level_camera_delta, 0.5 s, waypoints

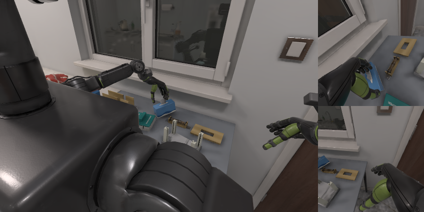R 378 337 378, -45 82 36, 62 -1 79, 96, tips 15 -12 123, 21 106 124, 4 106 125, -13 107 122, -28 104 102. L 19 415 754, 13 97 -19, -87 2 -49, 66, tips 15 -6 125, 21 -87 125, 4 -87 126, -12 -88 122, -27 -88 109. Base. Camera 541, 2 52 85, 100 -3 0

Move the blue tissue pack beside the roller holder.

R500500500t500500500i500500500r500500500 L518513510500500500501t500500500i500500500m499500500r501501499
